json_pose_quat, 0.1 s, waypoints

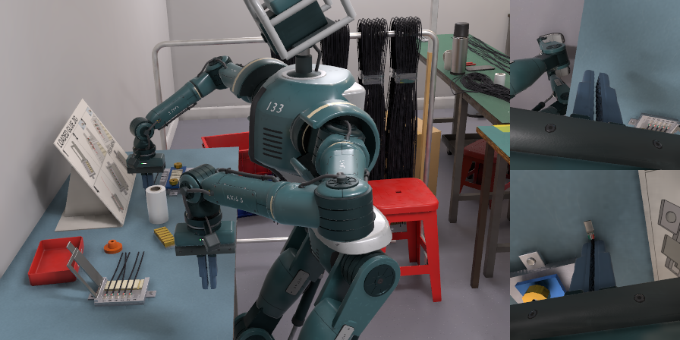R 349 -506 792, 0 0 -100, 94 -33 0, 2. L 339 266 932, -1 0 -100, 96 -30 -1, 5. Base. Camera 542 1271 1598, -27 -88 -39, -95 31 -4
{"right": {"position": [0.349, -0.506, 0.792], "rotation": [0.000, -0.816, -0.577, -0.001], "gripper": 0.002}, "left": {"position": [0.339, 0.266, 0.932], "rotation": [0.003, -0.805, -0.593, 0.001], "gripper": 0.005}, "base": [0.000, 0.000, 0.000]}

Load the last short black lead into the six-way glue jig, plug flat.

{"right": {"position": [0.349, -0.506, 0.842], "rotation": [0.000, -0.816, -0.577, -0.002], "gripper": 0.000}, "left": {"position": [0.338, 0.266, 0.932], "rotation": [-0.001, -0.805, -0.594, 0.002], "gripper": 0.007}}
